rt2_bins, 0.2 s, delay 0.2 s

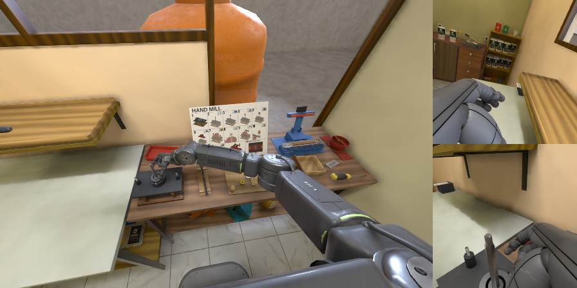R 515 190 145, -32 60 -73, 88 47 1, 39, tips 12 4 104, 12 75 105, 6 36 62, -8 34 55, -18 33 49. L 398 422 481, 79 25 -56, 30 -95 0, 81, tips 13 10 103, 18 -89 104, 3 -89 105, -11 -90 102, -24 -88 86. Base. Head -9 46. Camera 133 -10 668, 69 -11 -72, -15 -99 0

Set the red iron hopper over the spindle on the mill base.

0 129 125 130 128 128 128 131 128 128 128 128 128 128 128 128 128 128 128 128 128 128 128 128 128 128 128 128 128 0 128 128 128 128 128 128 128 128 128 128 128 128 128 128 128 128 128 128 128 128
